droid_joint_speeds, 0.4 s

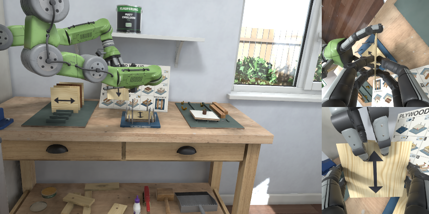R joints 30 -6 73 23 110 -120 49, 563 -206 1063, 34 87 -36, 88 -43 -20, 126, tips 18 -77 144, 18 76 145, -18 76 145, -18 -77 145. L joints -30 47 37 21 63 -121 -36, 578 -195 1116, -9 -37 -92, 35 86 -38, 0, tips 18 9 146, 18 -8 147, -18 -8 147, -18 9 147. Torso joints 814. Base. Camera -593 -786 1323, 92 27 -27, 30 -95 6

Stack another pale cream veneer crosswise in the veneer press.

[0.00, 0.00, 0.00, 0.00, 0.00, 0.00, 0.00, 0.03, 0.000, 0.000, 0.000, 0.000, 0.000, 0.000, 0.000, 0.000, 0.000, 0.000, 0.000, 0.000, 0.06, 0.16, 0.03, -0.12, 0.08, -0.13, 0.03, 0.84, 0.000, 0.036, 0.001, 0.000, -0.034, 0.000, 0.000, -0.036, 0.001, 0.000, 0.034, 0.001, 0.000, 0.000, 0.000, 0.000]
